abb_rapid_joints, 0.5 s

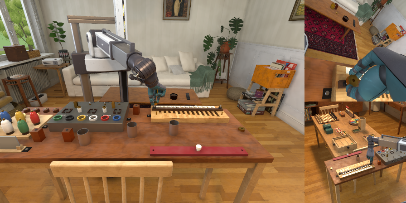R joints -12 83 176 33 -100 -118, 624 213 81, 1 1 -100, -65 76 0, 20, tips 15 29 122, 24 63 123, 6 65 122, -8 28 65, -17 31 57. Torso joints 706. Base. Camera 1284 -46 426, -84 31 -44, 34 94 2
MoveAbsJ [-12.0,83.5,176.3,32.6,-100.0,-117.8], vmax, fine, tool0;
g_MoveTo 20.1;
Set_thumb [14.6,28.7,122.0];
Set_index [23.6,62.5,122.8];
Set_middle [6.3,65.1,122.4];
Set_ring [-7.9,28.4,64.9];
Set_little [-16.7,31.1,56.6];
Set_torso [705.7];
Set_base [0.0,0.0,0.0];

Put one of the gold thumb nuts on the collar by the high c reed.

MoveAbsJ [-12.1,83.0,176.7,32.6,-99.6,-118.0], vmax, fine, tool0;
g_MoveTo 5.0;
Set_thumb [15.8,37.3,119.7];
Set_index [22.8,57.8,121.7];
Set_middle [6.2,62.0,121.4];
Set_ring [-8.1,28.6,63.2];
Set_little [-16.3,31.1,57.5];
Set_base [-0.2,-0.1,0.0];
